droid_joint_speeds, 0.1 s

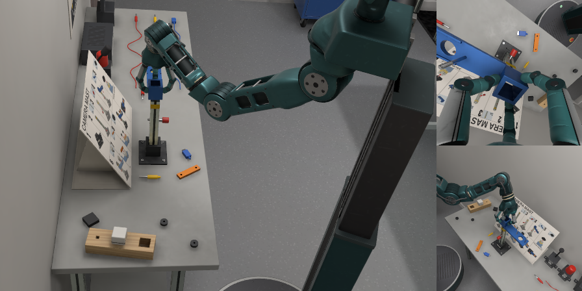R joints 16 44 79 -29 -95 -141, 588 -200 304, -1 1 -100, -42 91 1, 44, tips 0 -27 151, 28 16 152, -28 16 152. Torso joints 811. Base. Camera 74 1103 1360, 15 -72 -68, -94 -31 12

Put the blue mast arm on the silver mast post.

[0.01, -0.05, -0.03, 0.01, 0.08, 0.03, 0.80, 0.000, 0.000, 0.000, -0.010, 0.000, 0.000, 0.000, 0.000, 0.000, 0.000, 0.000, 0.000, 0.00]
